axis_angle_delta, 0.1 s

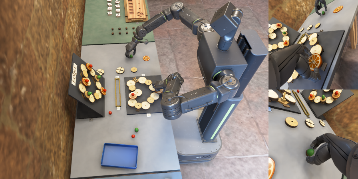R 521 -383 24, 0 0 -100, 86 50 0, 34, tips 13 16 104, 20 63 105, 5 63 106, -8 34 55, -18 33 50. L 356 -27 39, 0 0 -100, -87 49 0, 30, tips 13 -12 91, 12 -71 92, 5 -38 53, -8 -36 47, -18 -35 42. Base. Camera 598 868 1259, -5 -60 -80, -100 7 1

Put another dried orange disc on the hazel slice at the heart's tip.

right position: 0.0 0.0 0.0; rotation: -1.00 0.01 0.00 0.1; gripper: 3.4; thumb: 0.0 0.0 0.0; index: 0.0 0.0 -0.1; middle: 0.0 0.0 0.0; ring: 0.0 -0.1 0.0; little: 0.0 -0.1 0.0
left position: 0.0 0.0 -0.1; gripper: 1.5; thumb: -0.1 -0.6 -0.2; index: 0.1 0.9 -0.2; middle: 0.0 0.0 0.1; ring: 0.0 0.1 0.1; little: 0.0 0.0 0.0
